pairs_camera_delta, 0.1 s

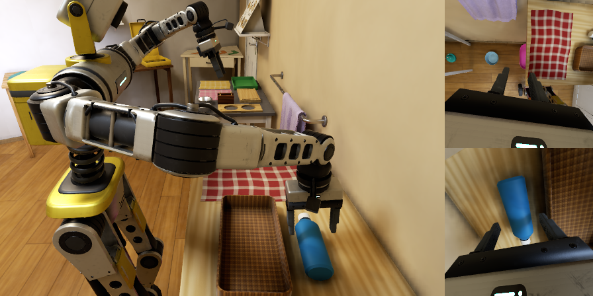R 206 183 664, 12 88 46, -99 8 10, 82. L -5 -270 1032, 37 85 38, -16 46 -87, 41. Base. Camera 553, -1 -88 -47

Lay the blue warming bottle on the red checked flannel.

R: position x=+4 y=+26 z=+13 rotation rx=+0.2 ry=-1.1 rz=+2.0 | L: position x=+0 y=+0 z=+0 rotation rx=+0.0 ry=-0.1 rz=+0.0 | base forward=+0 left=+0 turn_left=+0.0
